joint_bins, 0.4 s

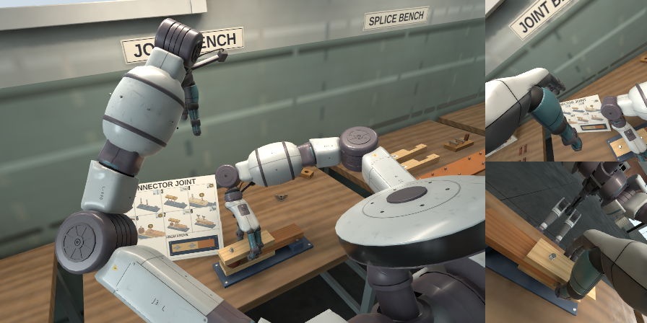R joints 138 17 -108 86 143 -90 -122, 629 71 948, -4 13 -99, -100 -2 4, 71, tips 21 12 153, 33 103 155, 9 103 154. L joints 142 36 -53 89 74 -115 45, 720 182 1407, 0 0 -100, -100 0 0, 119, tips 21 14 152, 30 -130 154, 6 -130 154. Torso joints 344. Base. Camera -76 387 1702, 80 -37 -48, -45 -89 -7

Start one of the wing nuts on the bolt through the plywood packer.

134 129 130 128 133 123 130 123 128 134 128 128 120 128 128 120 128 128 128 128 128 128 128 128 255 128 128 128 128 128 128 128 128 128 128 128 128 128
